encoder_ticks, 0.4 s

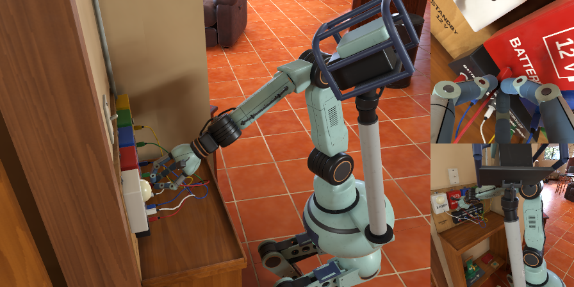R joints -18 -8 107 -60 20 124, 593 100 216, 84 -1 -54, 27 -86 43, 9, tips 0 -15 146, 6 3 144, -13 9 146. Torso joints 19. Base. Camera 589 1074 966, -15 -82 -55, -98 21 -5
1844,1957,3266,1364,2277,3461,9,0,-15,146,6,3,144,-13,9,146,19,0,0,2048

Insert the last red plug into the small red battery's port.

1840,1943,3308,1187,2254,3638,16,0,-16,146,13,8,146,-14,8,146,19,0,0,2048
